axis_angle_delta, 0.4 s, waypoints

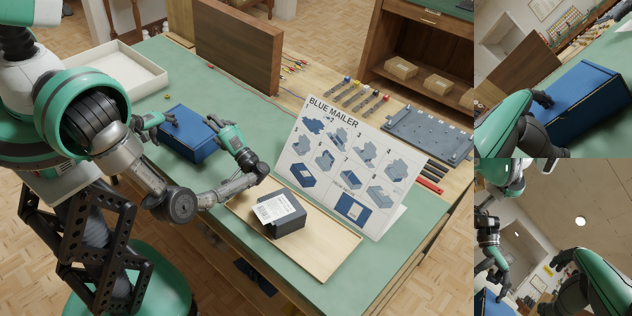R 414 -169 1001, 23 93 -28, -10 31 95, 63, tips 15 8 125, 24 86 126, 6 86 125, -10 41 66, -21 39 60. L 373 34 892, 35 1 -94, -94 2 -35, 82, tips 15 -1 124, 23 -98 125, 7 -98 124, -9 -40 65, -21 -39 59. Base. Camera -266 -876 1847, 53 47 -71, 66 -75 0

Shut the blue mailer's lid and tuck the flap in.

right position: 0.0 0.1 0.1; gripper: 6.4; thumb: 0.0 -0.1 0.0; index: 0.0 0.0 0.0; middle: 0.0 0.0 0.0; ring: 0.0 0.0 -0.1; little: 0.0 0.0 0.0
left position: 0.0 0.0 -0.4; rotation: -0.35 0.89 0.29 0.3; gripper: 7.8; thumb: 0.0 0.0 0.0; index: 0.0 0.4 0.1; middle: -0.1 0.4 0.1; ring: 0.0 0.0 0.0; little: 0.0 0.0 0.0
base: 0.0 0.0 0.0
